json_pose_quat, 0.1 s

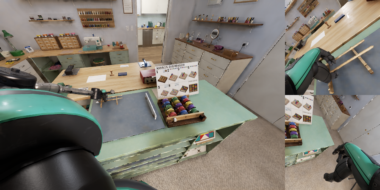R 517 -229 388, -1 0 -100, 100 2 -1, 46, tips 15 5 124, 15 89 126, 7 44 74, -10 40 66, -22 39 60. L 389 684 42, 12 13 -98, -63 -76 -17, 23, tips 15 -28 124, 24 -66 125, 6 -66 125, -10 -40 66, -21 -39 60. Base. Head 36 38. Camera 93 75 596, 61 45 -65, 59 -81 0
{"right": {"position": [0.517, -0.229, 0.388], "rotation": [0.005, -0.701, -0.713, 0.003], "gripper": 0.046, "thumb": [0.015, 0.005, 0.124], "index": [0.015, 0.089, 0.126], "middle": [0.007, 0.044, 0.074], "ring": [-0.010, 0.040, 0.066], "little": [-0.022, 0.039, 0.060]}, "left": {"position": [0.389, 0.684, 0.042], "rotation": [0.081, -0.937, 0.339, -0.032], "gripper": 0.023, "thumb": [0.015, -0.028, 0.124], "index": [0.024, -0.066, 0.125], "middle": [0.006, -0.066, 0.125], "ring": [-0.010, -0.040, 0.066], "little": [-0.021, -0.039, 0.060]}, "base": [0.000, 0.000, 0.000], "head": [0.630, 0.669]}

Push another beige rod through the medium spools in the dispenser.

{"right": {"gripper": 0.047, "little": [-0.021, 0.039, 0.060]}, "left": {"position": [0.389, 0.684, 0.034], "rotation": [0.082, -0.937, 0.339, -0.032], "index": [0.024, -0.067, 0.125], "little": [-0.021, -0.039, 0.059]}}
